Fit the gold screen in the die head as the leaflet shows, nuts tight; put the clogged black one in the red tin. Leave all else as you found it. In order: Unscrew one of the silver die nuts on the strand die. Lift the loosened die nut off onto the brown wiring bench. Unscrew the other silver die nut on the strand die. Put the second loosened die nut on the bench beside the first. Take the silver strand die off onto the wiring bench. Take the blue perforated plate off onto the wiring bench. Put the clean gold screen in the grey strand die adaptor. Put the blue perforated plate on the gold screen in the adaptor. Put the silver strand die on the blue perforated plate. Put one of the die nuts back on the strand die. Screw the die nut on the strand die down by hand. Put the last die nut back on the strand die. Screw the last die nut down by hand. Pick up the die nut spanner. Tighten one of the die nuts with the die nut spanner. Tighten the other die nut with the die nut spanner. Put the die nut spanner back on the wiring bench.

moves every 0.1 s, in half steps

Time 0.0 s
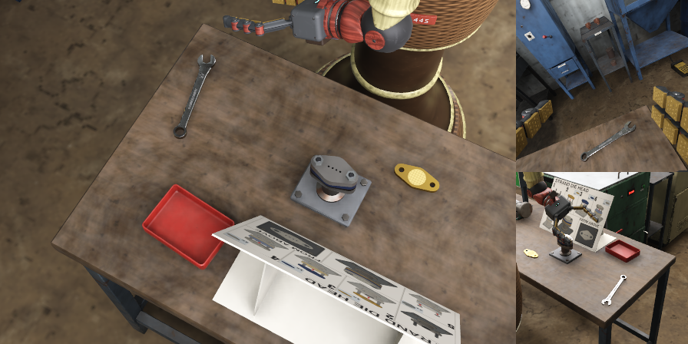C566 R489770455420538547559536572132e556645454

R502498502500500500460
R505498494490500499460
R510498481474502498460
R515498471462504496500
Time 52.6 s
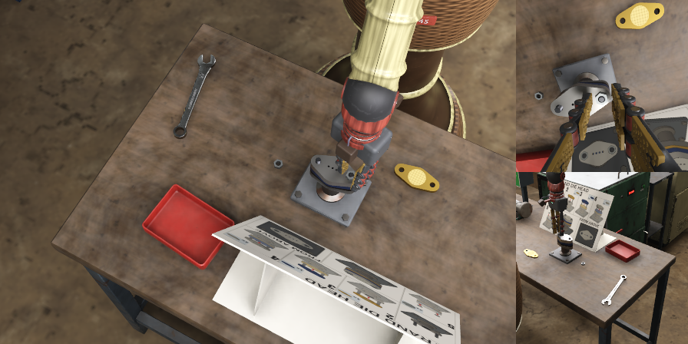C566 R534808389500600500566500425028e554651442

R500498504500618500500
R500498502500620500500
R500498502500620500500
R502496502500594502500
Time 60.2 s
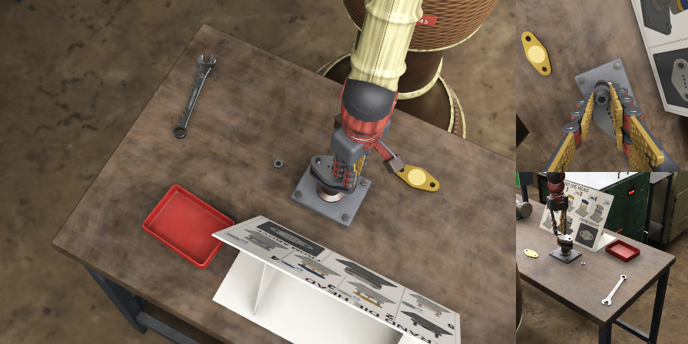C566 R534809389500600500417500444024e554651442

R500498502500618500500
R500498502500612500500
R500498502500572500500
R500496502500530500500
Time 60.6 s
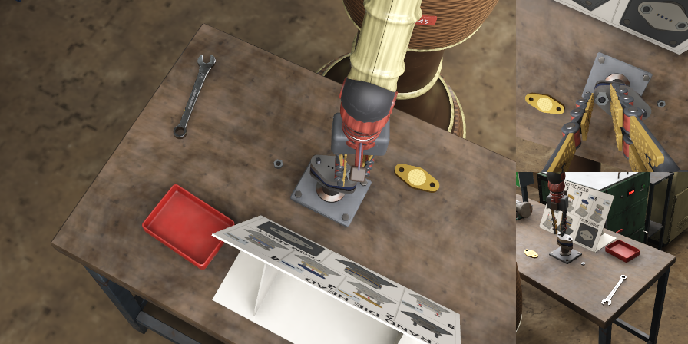C566 R534809389500600500401500513024e554651442

hold
hold
hold
R502496502500498500486
R502496502500496500500
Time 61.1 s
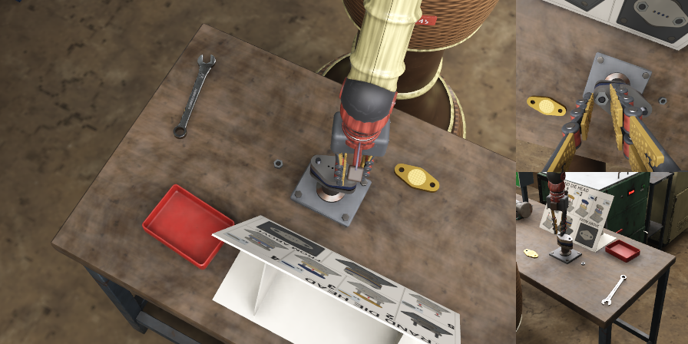C566 R534808389500600501401500515024e554651442

R500496502500494500500
R500498502498488500500
R500498502498452500500
R500498504500410500500
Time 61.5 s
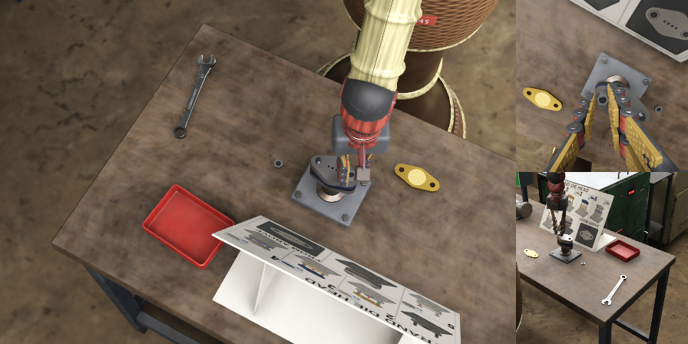C566 R534809389501600500400501492017e554651442

R500496504500386502500
R498496502500380500500
R498496502500380500493
R498496502500380500500
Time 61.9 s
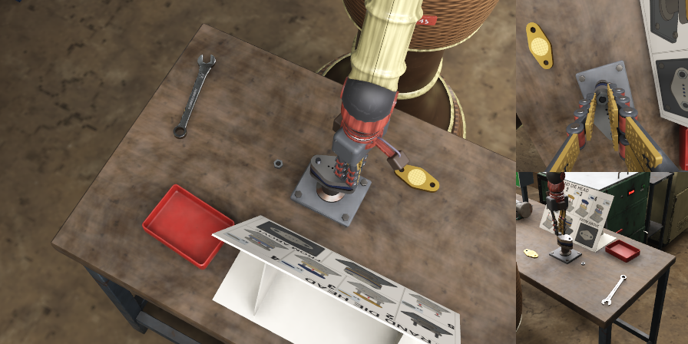C566 R534809389500600500439500421016e554651442

R500496502498382500500
R500496502498382500500
R500496500500382500500
R500496500500380500500
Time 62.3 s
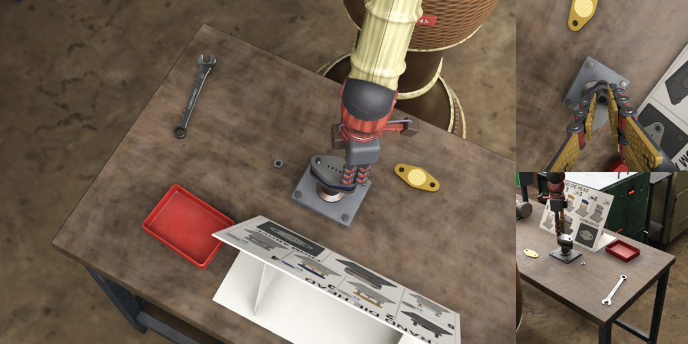C566 R534809389500600500517500401016e554651443

R500496500500380500500
R500496500500380500500
R500496502500382500500
R502496502500382500500
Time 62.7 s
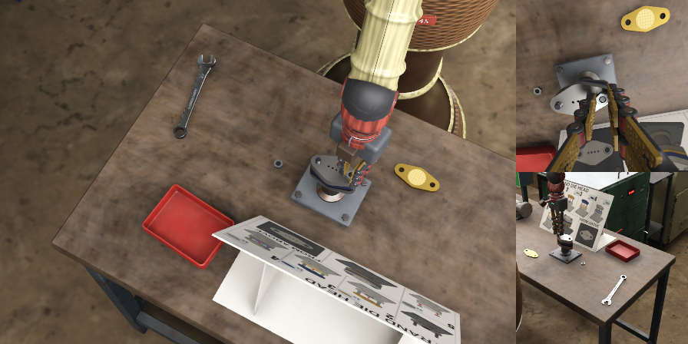C566 R534808389500600500584500446016e554651442

R502496502500380500500
R502496502500380498500
R502496502500382498500
R502496502500382500500
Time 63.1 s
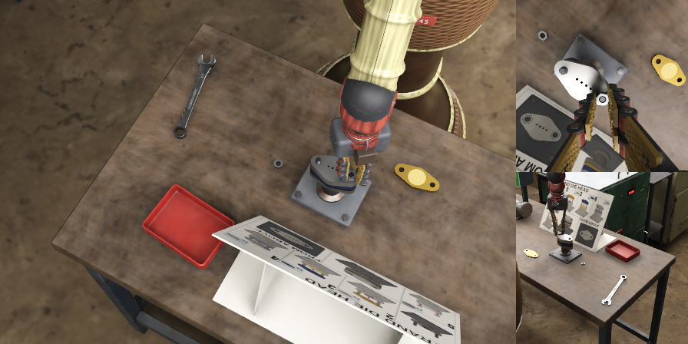C566 R534808389500600500596500527016e554651442

R502496502500380500500
R502496504500380500500
R502496504500380500500
R502496504500382500500
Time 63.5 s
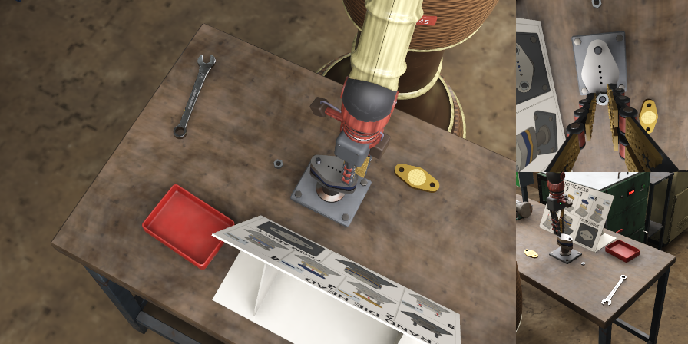C566 R534808389500600500554500584016e554651443

R502496504500382500500
R500496504500382500500
R500496504500380498500
R500496504500380500500
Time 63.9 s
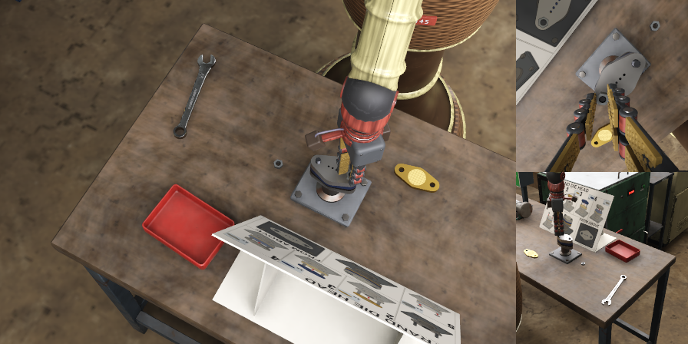C566 R534808389500600500474500597016e554651443

R500496504500380500500
R500496504500388500500
R500496504500428500500
R498496504500470500500
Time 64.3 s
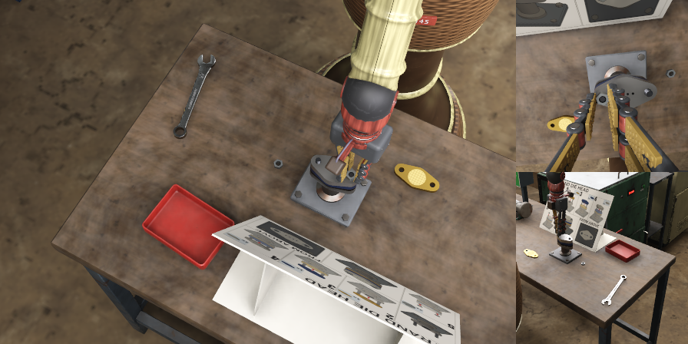C566 R534808389500600500416500554016e554651443

hold
hold
R498496502500504500510
R498496502500512500508
R498496502500550502500
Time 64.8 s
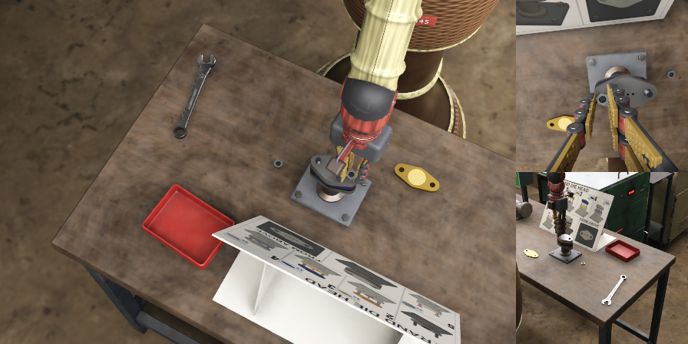C566 R534808389501600500417500556016e554651443

R498496504500592502500
R500496504500616500500
R502498502500620500500
R502498500500620500500
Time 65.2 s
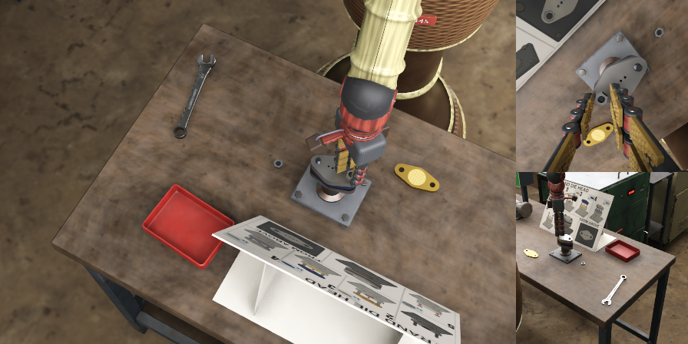C566 R534808389500600500474500596024e554651443

R500498500500620500500
R500496502500620500500
R500496502500620500500
R500496502500618500500
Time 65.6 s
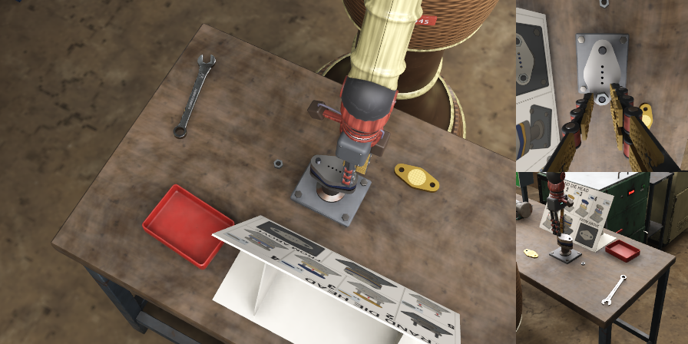C566 R534808389500600500554500584024e554651443

R500496502500618500500
R500498502500620500500
R502498502500620500500
R502498502500620500500
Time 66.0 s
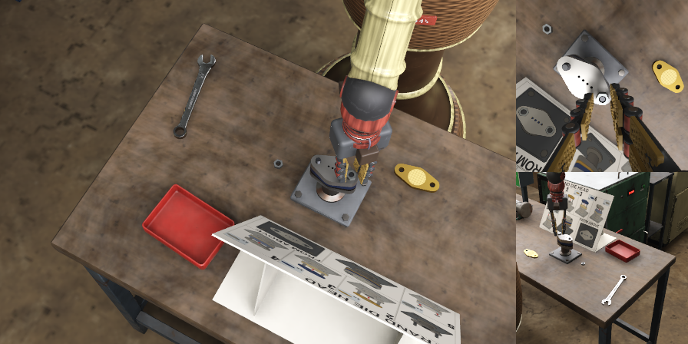C566 R534808389500600500599500516024e554651443

R500496502500620500500
R500496502500620500500
R500496502500620500500
R502496504500620500500
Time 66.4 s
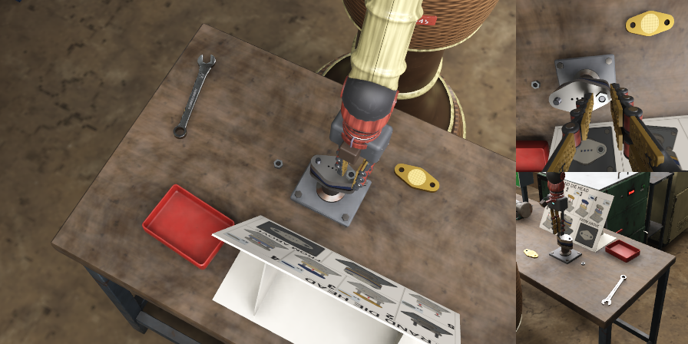C566 R534808389500600500578500437024e554651443

R502496502500618500500
R500498502500618500500
R500498502500620500500
R500498502500620500500
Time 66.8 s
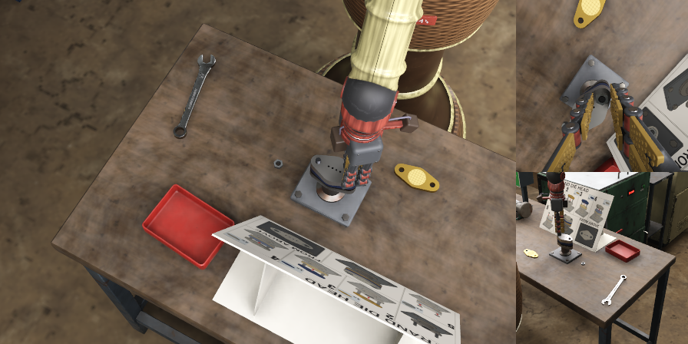C566 R534808389500600500516500401024e554651442

R502496502500620500500
R500496502500620500500
R500496502500620500500
R500496502500620500500
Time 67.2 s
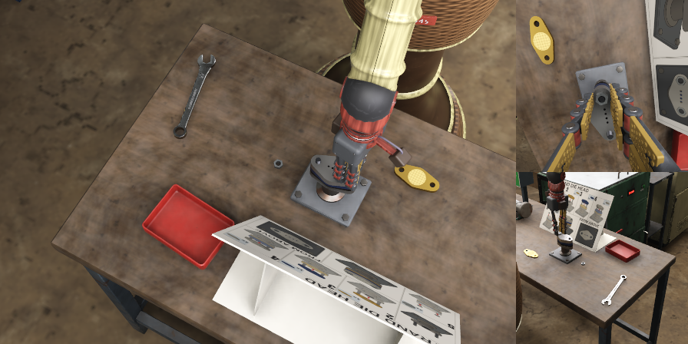C566 R534808389500600500430500429024e554651442

R502496502500618502500
R500496502500618502500
R502498502500612500500
R500498502500574500500
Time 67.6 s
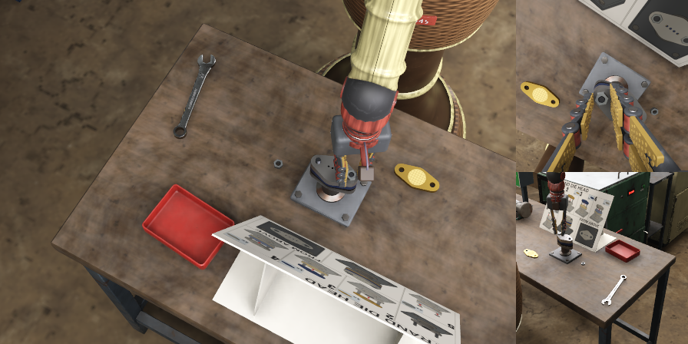C566 R534808389500600500400500494024e554651443

R500498502500530500500
R500496502
hold
hold
R502496502500498500486
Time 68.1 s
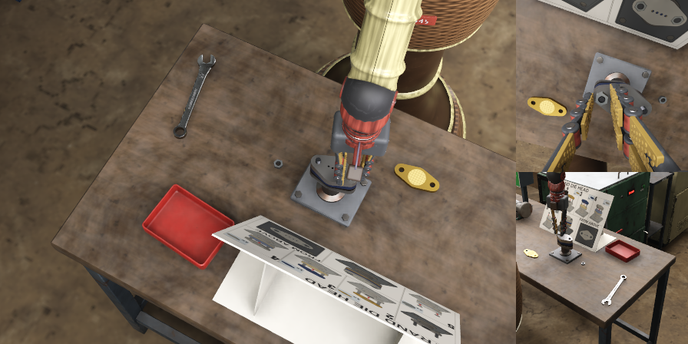C566 R534808389500600500401500516024e554651443

R500496502500496500500
R500496502500496500500
R500498502500488500500
R502498502498450500500
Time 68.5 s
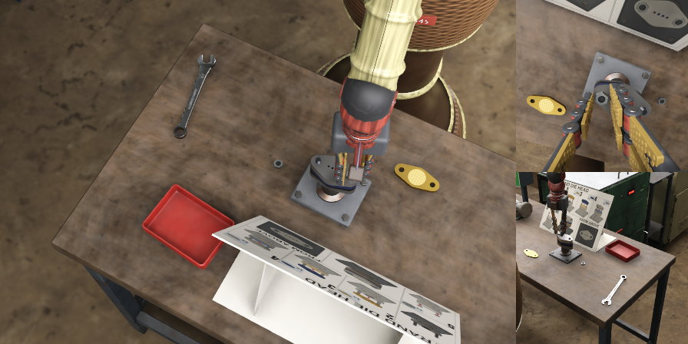C566 R534808389500600500401500514024e554651443

R502498502498408500500
R500496502500386500500
R498496502500382500500
R498496502500380500493
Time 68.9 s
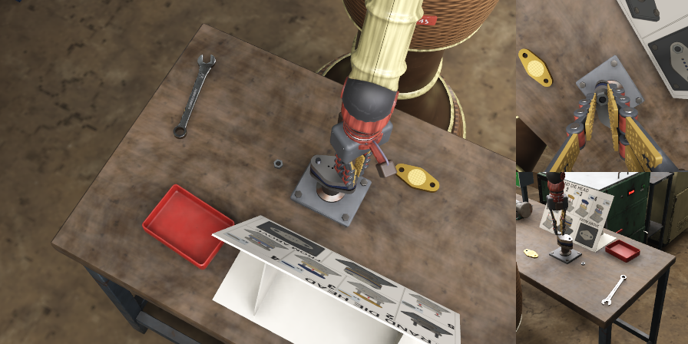C566 R534808389500600500412500453016e554651442

R498496502498380500500
R498496502500380500500
R498496502500382500500
R500496502500382500500
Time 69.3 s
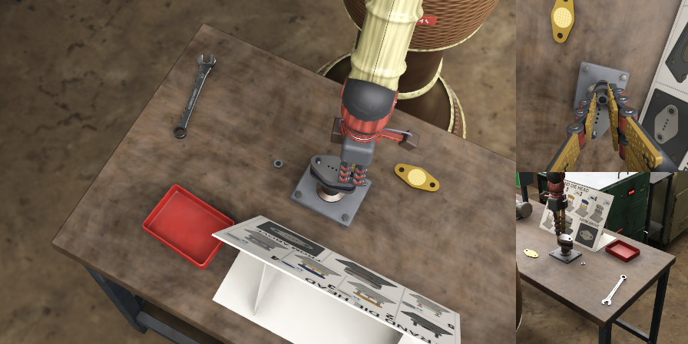C566 R534808389500600501476501403016e554651443

R500496500498382500500
R500496500498380500500
R500496500500380500500
R500496500500380500500
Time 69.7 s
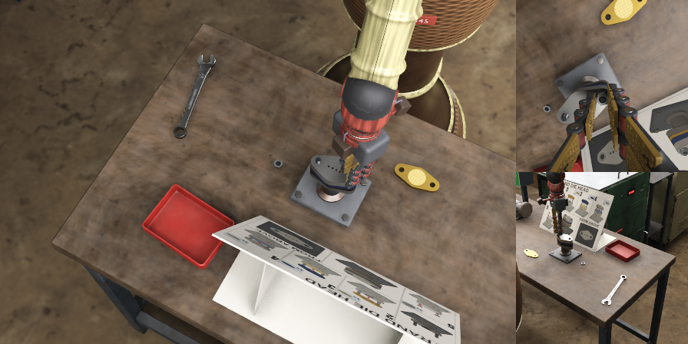C566 R534808389500600500564500423016e554651443

R500496500500382500500
R500496502500382500500
R502496502500380500500
R502496502500380498500
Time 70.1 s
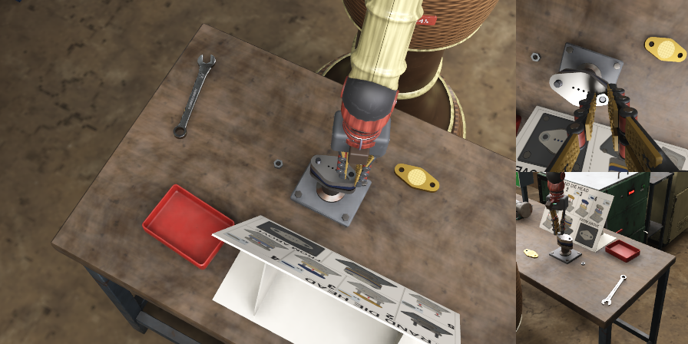C566 R534808389500600500600500495016e554651443

R502496502500380498500
R502496502500382500500
R502496502500382500500
R502496502500380500500
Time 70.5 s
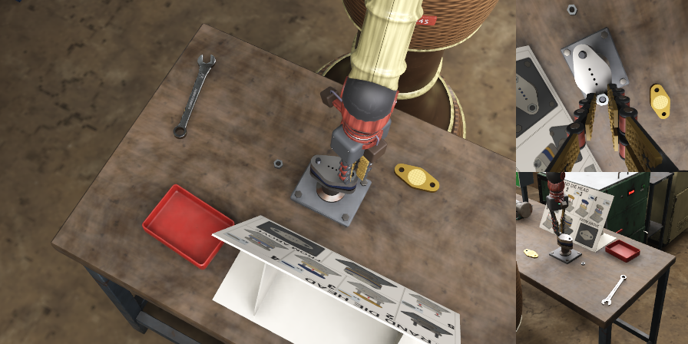C566 R534808389500600500571500571016e554651443

R502496504500380498500
R502496504500380500500
R502496504500382500500
R502496504500380500500
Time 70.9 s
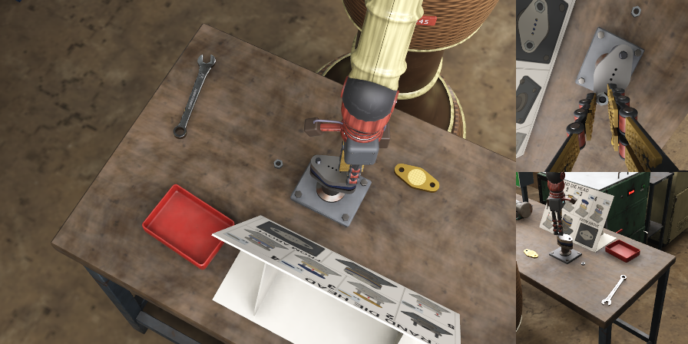C566 R534808389500600500505500600016e554651443

R500496504500380498500
R500496504500380500500
R500496504500390500500
R500496504500428500500
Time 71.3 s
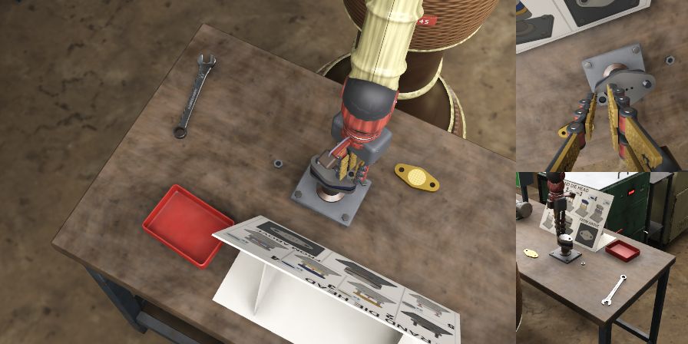C566 R534808389500600500423500564016e554651443

R500496504500470500500
hold
hold
R500496504500502500510
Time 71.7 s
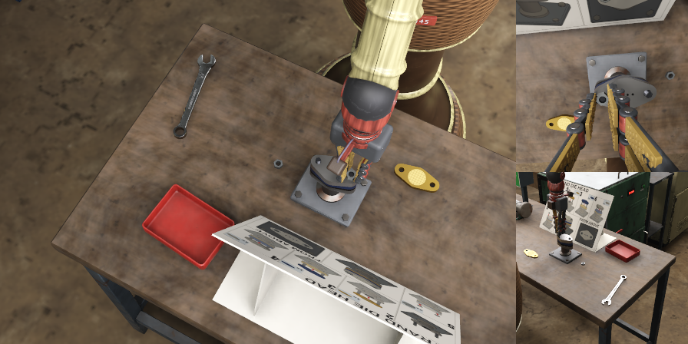C566 R534808389500600500415500553016e554651443

R500496504500512500507
R500496504500550500500
R500496504500592500500
R500496504500616500500
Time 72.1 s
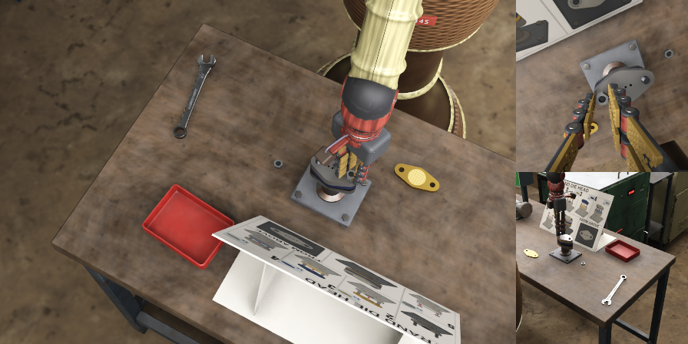C566 R534808389500600500444500583022e554650443

R500496502500622500500
R500498502500620500500
R500498500502620500500
R500498502502620500500
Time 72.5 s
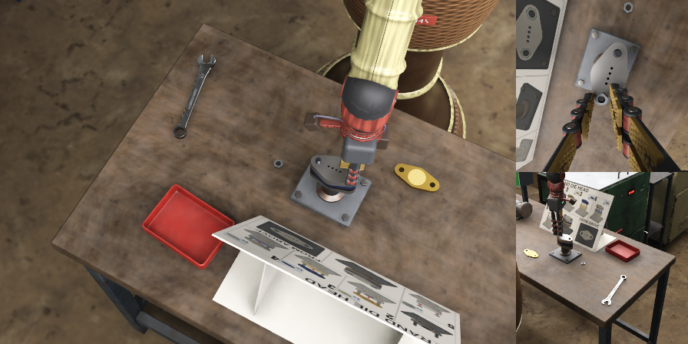C566 R534808389500600500525500597023e554651443

R500496500500620500500
R500496502500620500500
R500496502500620500500
R500498504500620500500
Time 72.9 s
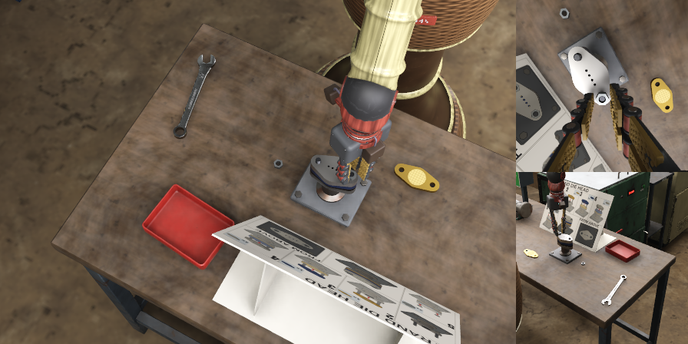C566 R534808389500600500589500546023e554651443

R502498502500618500500
R502496502500618500500
R500496502500620500500
R500496502500620500500
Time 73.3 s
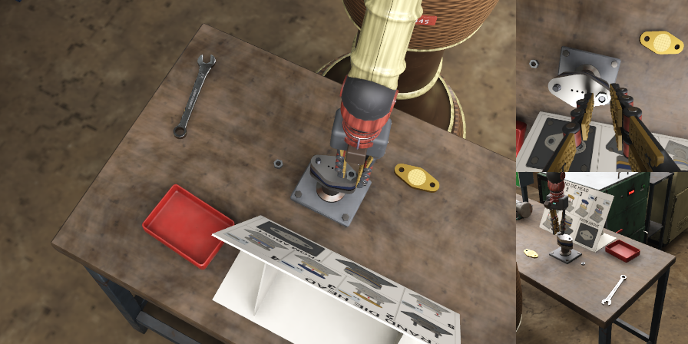C566 R534808389500600500597500475023e554651443

R500498502500620500500
R500496502500620500500
R500496502500620500500
R500496502500620500500
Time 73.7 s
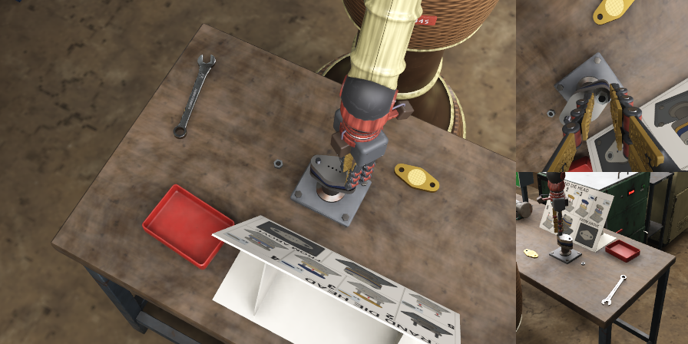C566 R534808389500600500546500411023e554651443

R502498502500618500500
R502498502500618500500
R502496502500620500500
R500496502500620500500
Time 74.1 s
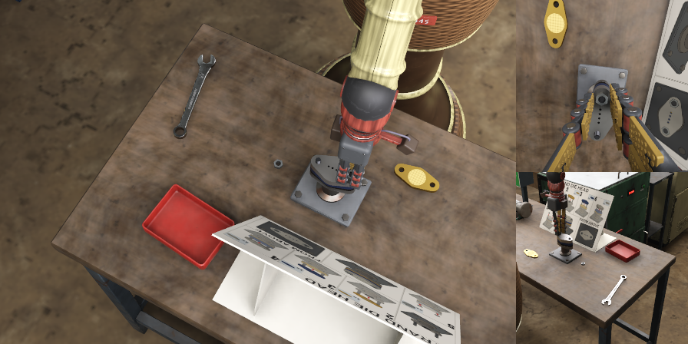C566 R534808389500600500465500406023e554651443

R500496502500620500500
R500498502500620500500
R500498502500620500500
R500496502500620500500
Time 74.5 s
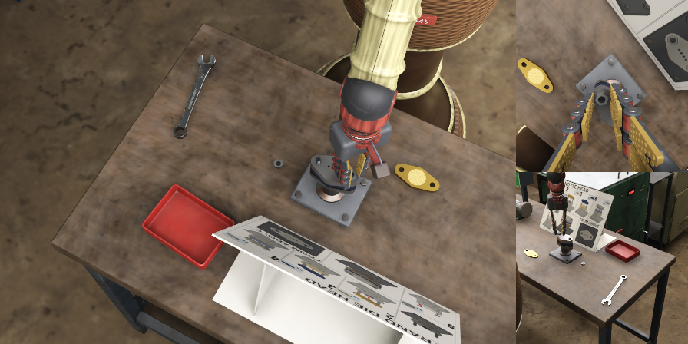C566 R534808389500600500407500464023e554651443

R502496502500612500500
R502496502500572500500
R502498502500530500500
hold
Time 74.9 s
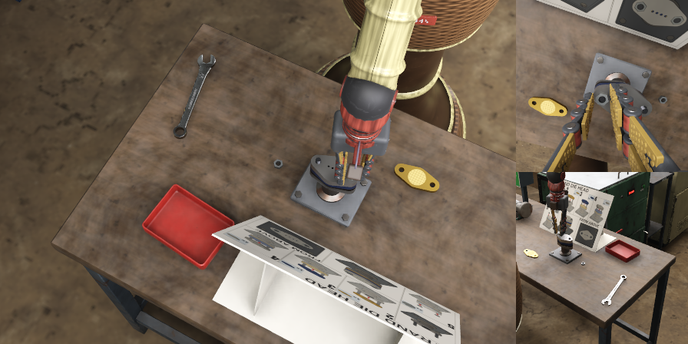C566 R534808389500600500401500517023e554651443

hold
R500496502
hold
hold
R500496504
hold
hold
R500498502
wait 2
R500496502500498500487
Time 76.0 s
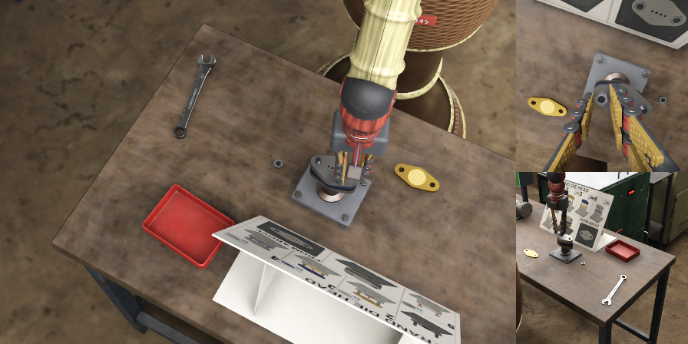C566 R534808389500600500401500516023e554651443

R500496502500496500500
R500496502500494500500
R500496502500488500500
R500496502500450500500
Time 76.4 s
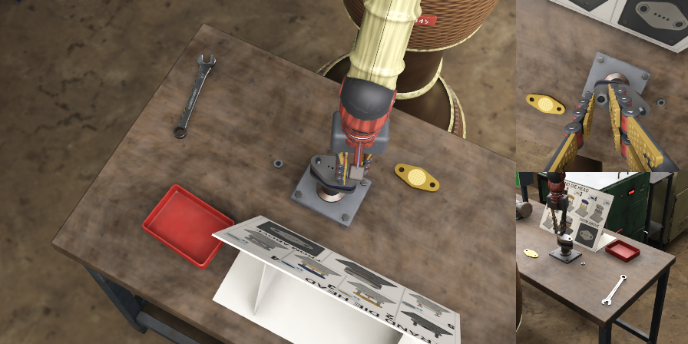C566 R534808389501600500400501509018e554651443

R500496502500410500500
R500496502500386500500
R500496502498382500500
R500496502498380500493
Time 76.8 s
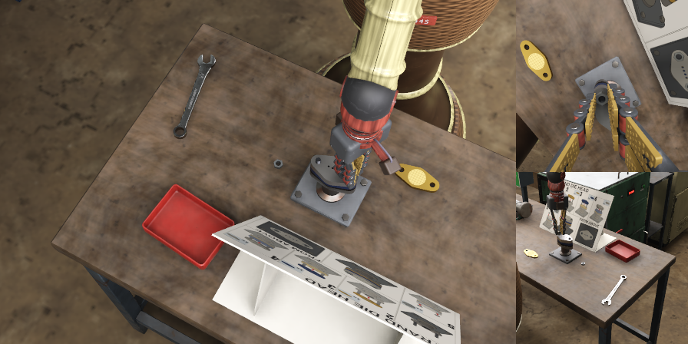C566 R534808389500600500423500436016e554651443

R500496502500380500500
R500496502500380500500
R500496502500382500500
R500496502500382500500
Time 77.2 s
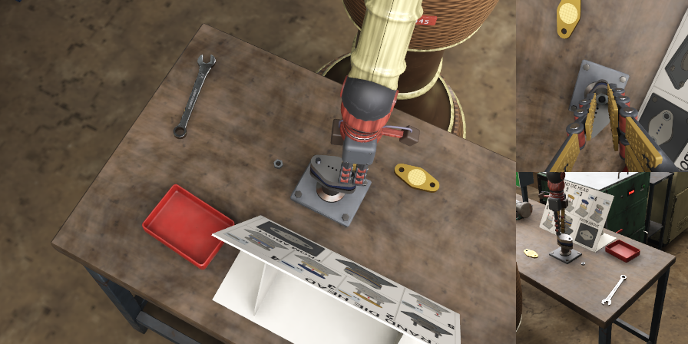C566 R534808389500600500496500400016e554651443

R500496502500380500500
R500496502500380500500
R500496502500380500500
R500496502500382500500
